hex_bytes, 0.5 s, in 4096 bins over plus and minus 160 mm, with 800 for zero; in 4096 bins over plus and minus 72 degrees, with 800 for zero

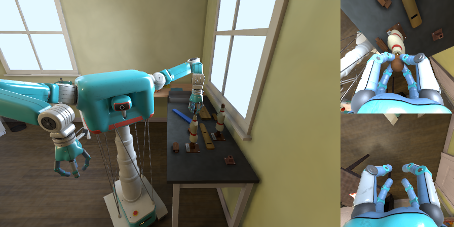R -337 437 404, -1 100 -1, 57 -1 -82, 34, tips 0 -24 123, 24 0 123, 0 23 123, -24 0 123. L 169 451 914, 1 100 -1, 97 -1 26, 18, tips 0 16 122, 15 0 122, 0 -16 122, -16 0 122. Base. Camera 754, 0 45 89, 100 -1 0

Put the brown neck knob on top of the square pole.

800800800800800800BA78008008008008008008008008008008008008097FE8AA800800800F9880080080080280D80380080080080180D7FF800800800
